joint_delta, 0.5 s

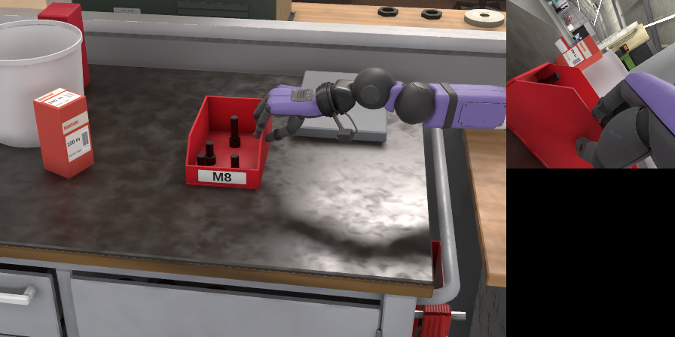R joints -17 9 96 26 -35 -24, 606 72 1032, 51 -23 -83, 86 15 49, 5, tips 15 37 121, 21 61 122, 4 53 122, -12 56 119, -28 56 107. Torso joints 422. Base. Camera 416 1378 1735, 14 -85 -51, -99 -16 -1

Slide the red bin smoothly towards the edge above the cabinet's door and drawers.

R331442578678513449495t502520490i500491498m501494497r500498499l501499500 B500500500
